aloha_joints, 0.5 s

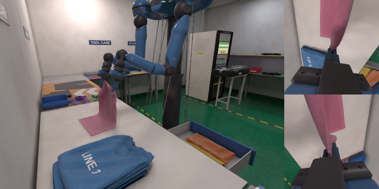R joints -5 -3 114 -3 -94 -80, 476 -192 1015, 30 -3 -95, 95 -8 31, 8. L joints -28 7 107 -7 -98 -69, 487 28 1036, 30 -2 -95, -95 8 -30, 4. Torso joints 845. Base. Camera 898 840 1278, -59 -75 -29, -78 62 -1
[-0.493, 0.123, 1.866, -0.124, -1.708, -1.200, 0.05, -0.093, -0.046, 1.993, -0.057, -1.641, -1.402, 0.08, 0.845, 0.000, 0.000, 0.000]

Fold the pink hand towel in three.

[-0.544, -0.013, 1.884, -0.115, -1.641, -1.142, 0.00, -0.112, -0.187, 1.991, -0.046, -1.546, -1.375, 0.06, 0.845, 0.000, 0.000, 0.000]
